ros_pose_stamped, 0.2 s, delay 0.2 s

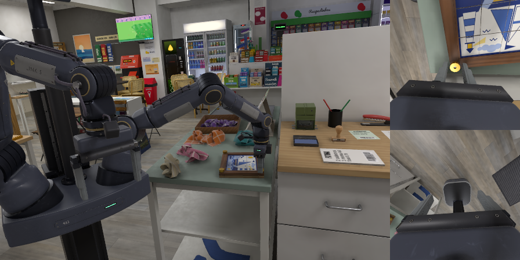R 445 5 306, 0 0 -100, 0 -100 0, 110. L 254 716 44, 0 -1 -100, -53 85 -1, 34. Base. Camera 1002 -149 576, -79 55 -28, 59 81 -8
right_pose: {position: {x: 0.4454, y: 0.0048, z: 0.3059}, orientation: {x: 1.000, y: 0.000, z: -0.001, w: 0.001}}
right_gripper: {position: 0.1100}
left_pose: {position: {x: 0.2535, y: 0.7157, z: 0.0438}, orientation: {x: 0.276, y: -0.961, z: 0.003, w: 0.001}}
left_gripper: {position: 0.0343}
base: {forward: 0.0000, left: 0.0000, turn_left: 0.000}

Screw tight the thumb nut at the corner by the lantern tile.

right_pose: {position: {x: 0.4453, y: 0.0048, z: 0.3059}, orientation: {x: 1.000, y: 0.000, z: -0.001, w: 0.001}}
left_pose: {position: {x: 0.2531, y: 0.7160, z: 0.0437}, orientation: {x: 0.348, y: -0.938, z: 0.000, w: 0.000}}
base: {forward: -0.0002, left: 0.0000, turn_left: 0.000}
